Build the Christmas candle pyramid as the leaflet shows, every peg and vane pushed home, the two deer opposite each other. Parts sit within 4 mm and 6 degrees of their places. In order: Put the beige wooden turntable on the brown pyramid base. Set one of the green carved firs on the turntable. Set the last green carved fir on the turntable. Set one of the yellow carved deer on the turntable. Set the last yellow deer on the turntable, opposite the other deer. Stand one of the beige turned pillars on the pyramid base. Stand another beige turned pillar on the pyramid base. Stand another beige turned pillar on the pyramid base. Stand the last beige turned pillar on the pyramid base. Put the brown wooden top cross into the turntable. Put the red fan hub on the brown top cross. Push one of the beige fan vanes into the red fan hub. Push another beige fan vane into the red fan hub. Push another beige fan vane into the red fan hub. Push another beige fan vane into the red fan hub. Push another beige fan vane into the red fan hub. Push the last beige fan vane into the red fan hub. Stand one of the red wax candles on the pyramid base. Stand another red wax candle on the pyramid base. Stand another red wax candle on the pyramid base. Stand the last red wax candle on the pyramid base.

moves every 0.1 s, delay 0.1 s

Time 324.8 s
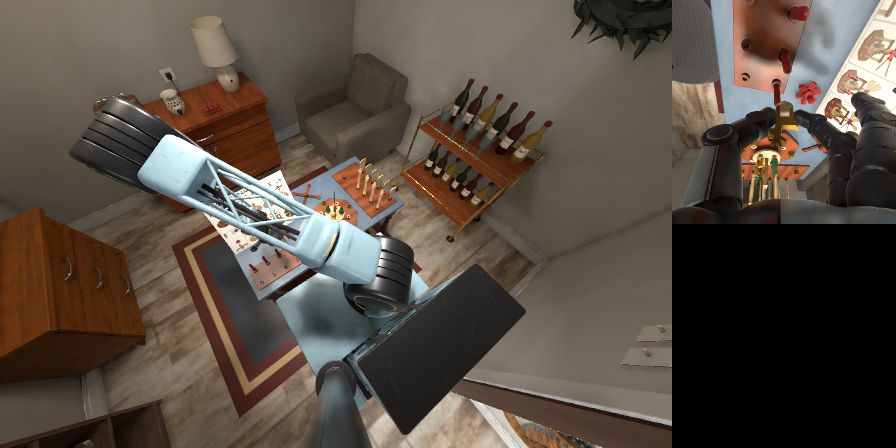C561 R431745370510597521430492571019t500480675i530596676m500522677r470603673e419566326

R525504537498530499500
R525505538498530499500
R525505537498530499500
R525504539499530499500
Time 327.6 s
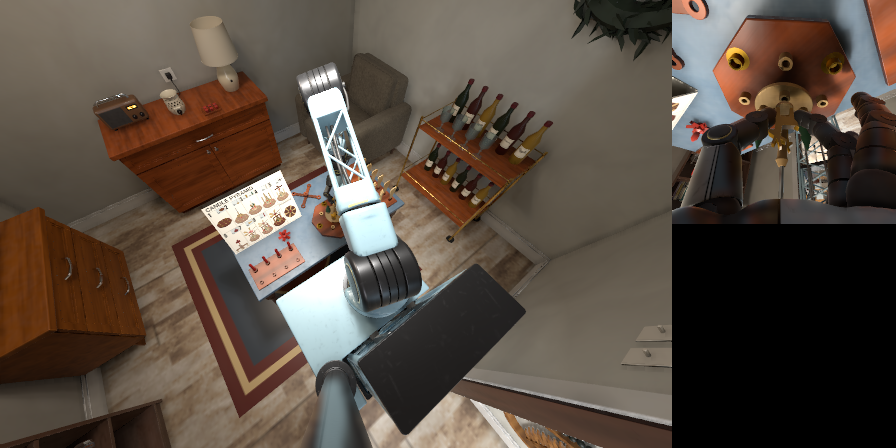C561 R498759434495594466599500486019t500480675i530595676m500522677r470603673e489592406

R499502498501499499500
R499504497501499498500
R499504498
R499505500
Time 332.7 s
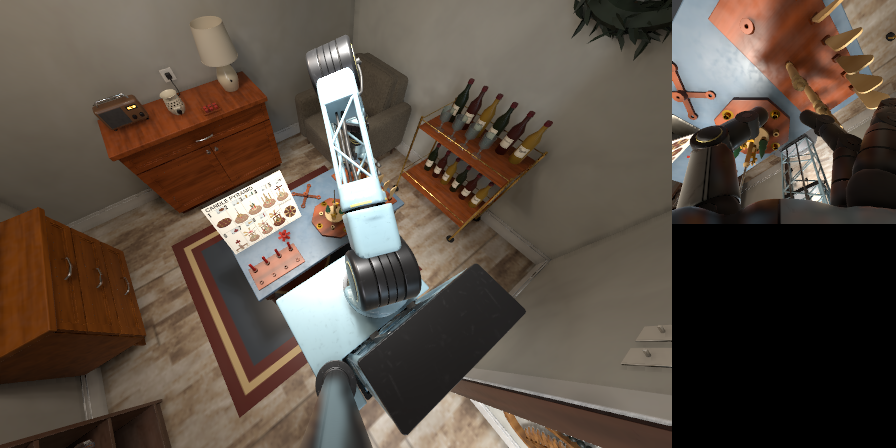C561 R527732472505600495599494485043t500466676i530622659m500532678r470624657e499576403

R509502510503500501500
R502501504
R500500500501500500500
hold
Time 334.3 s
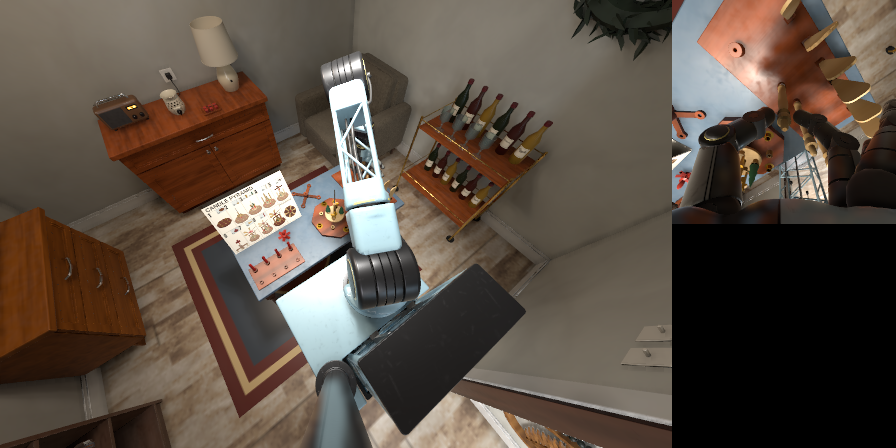C561 R533744477504600500599496485021t500477676i530625657m500522678r470624657e505586408

Rt500504500m500496500
Rt500504500m500496500
Rt500501500m500499500
Rt500508497i500497503m500486495r500497503
Rt500518492i500493506m500472486r500493506
Rt500526487i500493506m500461478r500493506
Ri500492506m500463479r500492506
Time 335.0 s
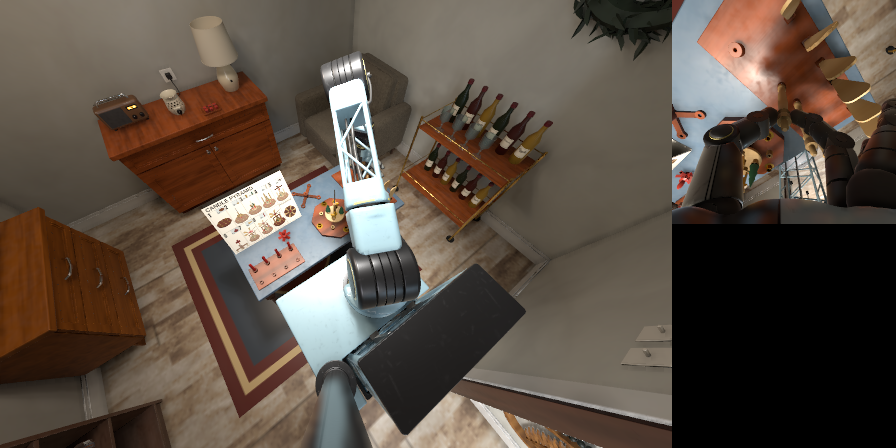C561 R533744477504600500599496485012t500481675i530622659m500516677r470622659e505586408

R500498500t500525488i500492506r500492506
R500489500i500492506r500492506
R498480498500499500500i500492505m500463479r500492505
R488477488500495499500i500492505r500492505
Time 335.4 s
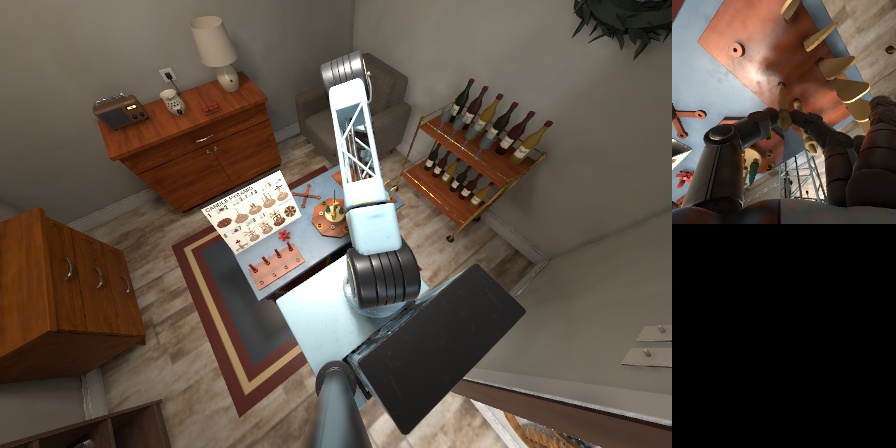C561 R533743477504600500599496485011t500482675i530613666m500516677r470613667e505585407

R477481475499489498500i500492505r500492505
R463486464499483498500i500492505r500492505
R456490458499480499500i500492504r500492504
R452495455499479500500
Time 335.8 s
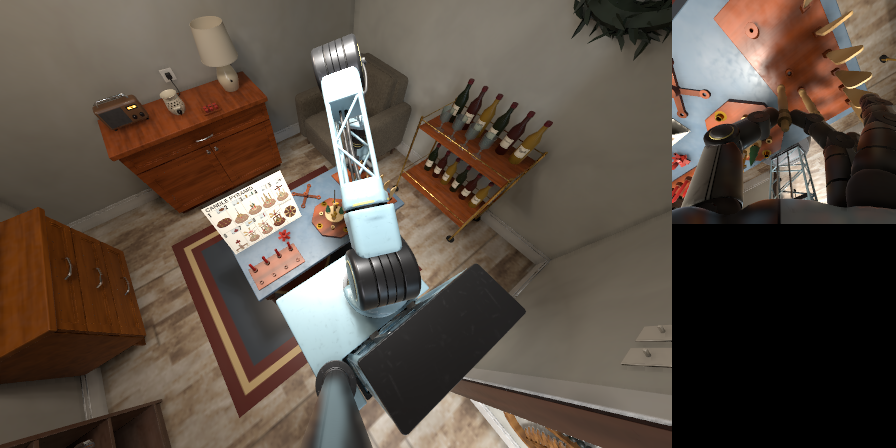C561 R524735469506600500600494499011t500482675i530603672m500516677r470603673e499574402

R453499455499479501500
R458499460499481501500i500496502r500496501
R465499466500485501500
R477503477500490501500
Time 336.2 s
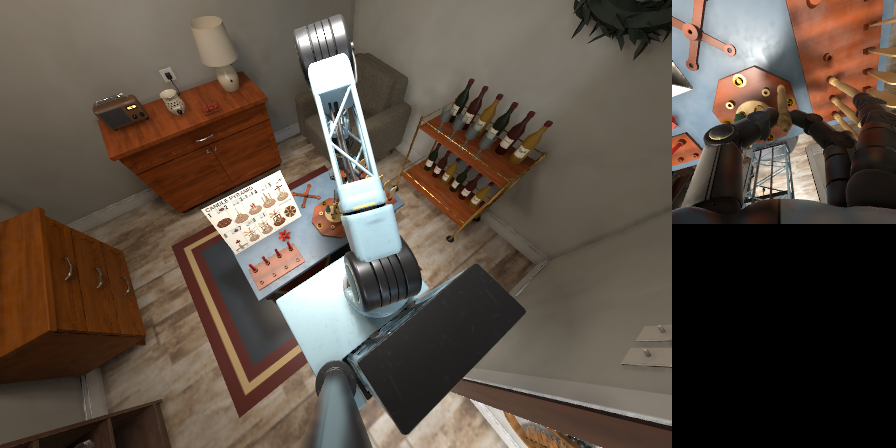C561 R505734451505600502596495528011t500482675i530597675m500516677r470597675e491564395

R488508487499495501500
R496507495
hold
hold
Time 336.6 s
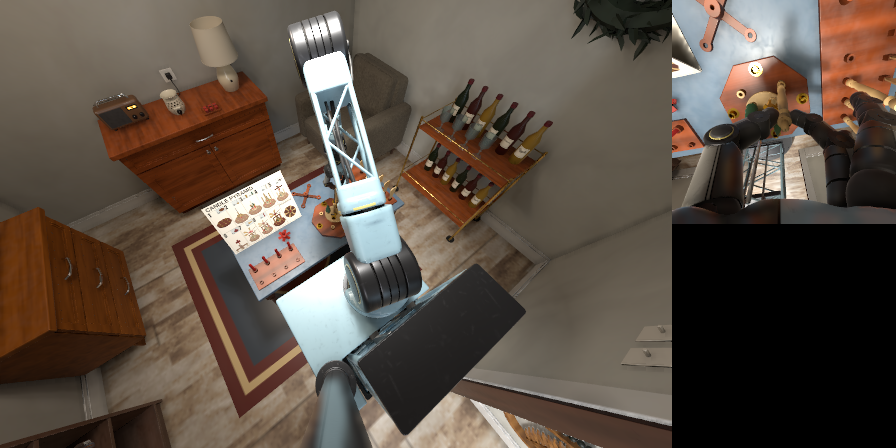C561 R498736444504600502592496538011t500482675i530594677m500516677r470594676e489562393

hold
hold
hold
R501501500
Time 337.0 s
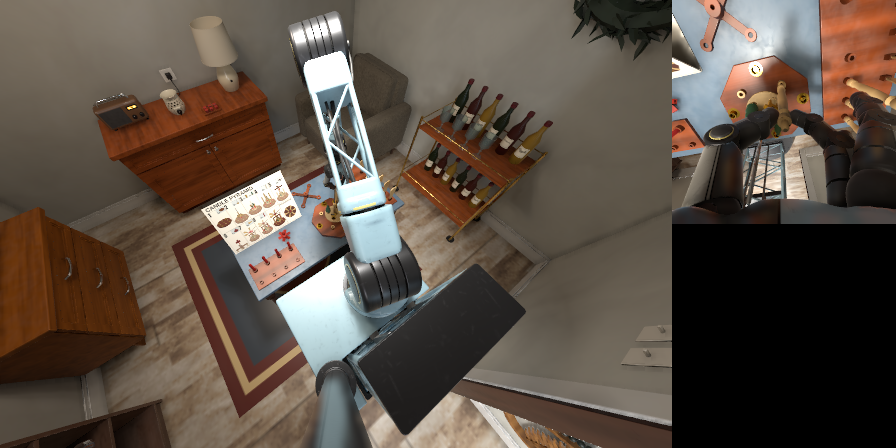C561 R499736444504600502593496538011t500482675i530594677m500516677r470594676e490562393

R502502500
R502504501
R501505500
R500505500
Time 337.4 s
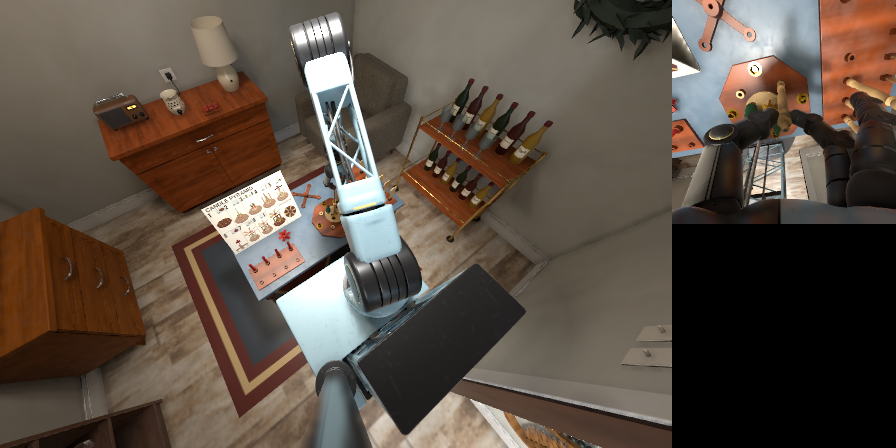C561 R499737444504600502593496538011t500482675i530594677m500516677r470594676e490563394

R500504500
R500504500
R499505499
R499505499
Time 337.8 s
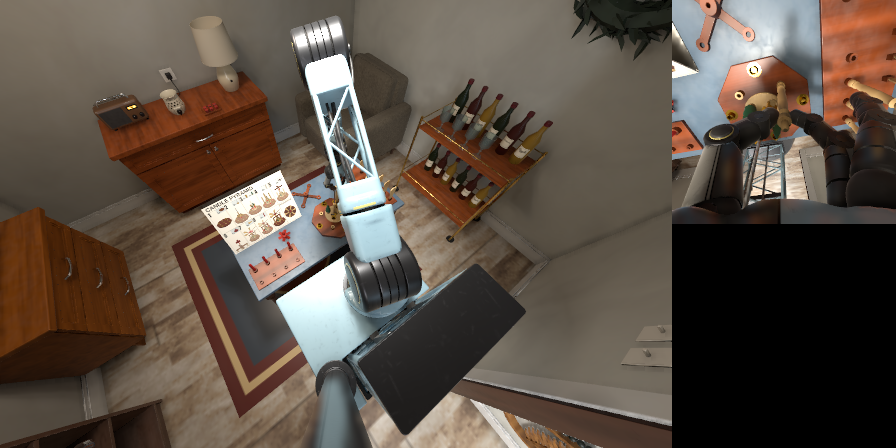C561 R499739444504600501593496538011t500482675i530594677m500516677r470594676e490565395

R499505500
R499505500
R500505500
R500505500
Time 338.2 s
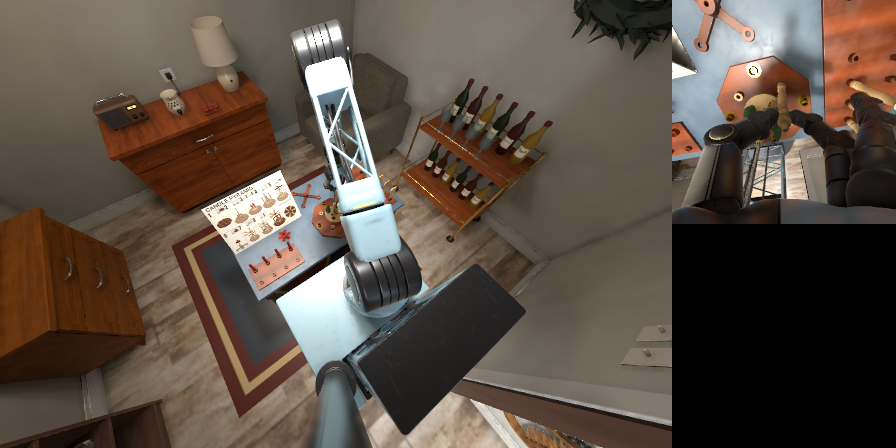C561 R499741444504600501593496538011t500482675i530594677m500516677r470594676e490567396

R500504500
R500500500
hold
R500500500
